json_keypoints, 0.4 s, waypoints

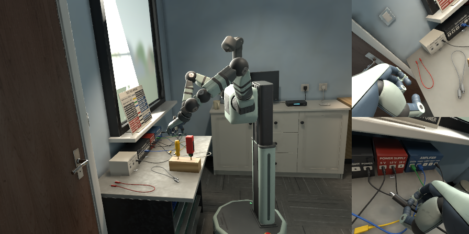R 503 -225 109, 33 33 -88, 43 -89 -17, 0, tips 15 30 90, 16 45 92, 6 38 53, -9 36 47. L 477 383 306, -3 -17 -99, -99 16 0, 13, tips 14 -21 91, 14 -58 92, 6 -37 62, -8 -34 56. Base. Camera 470 1653 739, 0 -97 -25, -100 2 -8
{"right": {"points": [463.0, -264.6, 214.5, 498.6, -215.9, 110.3, 507.2, -233.6, 106.9], "thumb": [14.6, 30.3, 90.1], "index": [15.7, 44.9, 91.7], "middle": [5.8, 37.5, 53.0], "ring": [-8.5, 35.8, 47.5]}, "left": {"points": [480.9, 403.3, 423.9, 461.0, 385.8, 305.6, 494.0, 380.4, 305.6], "thumb": [14.2, -21.3, 90.6], "index": [14.1, -57.6, 91.6], "middle": [5.5, -37.0, 62.4], "ring": [-8.1, -33.9, 55.8]}, "base": [0.0, 0.0, 0.000]}

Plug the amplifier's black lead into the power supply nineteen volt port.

{"right": {"points": [500.0, -287.3, 204.6, 553.0, -256.2, 101.0, 551.1, -275.5, 96.2], "thumb": [15.6, 36.9, 87.1], "index": [16.7, 39.1, 88.7], "middle": [5.8, 37.5, 53.6], "ring": [-8.5, 35.6, 48.4]}, "left": {"points": [480.5, 402.1, 424.2, 460.4, 385.0, 305.9, 494.0, 379.4, 305.9], "thumb": [14.2, -20.3, 90.4], "index": [14.0, -57.5, 91.6], "middle": [5.5, -36.4, 61.7], "ring": [-8.9, -33.9, 56.3]}}
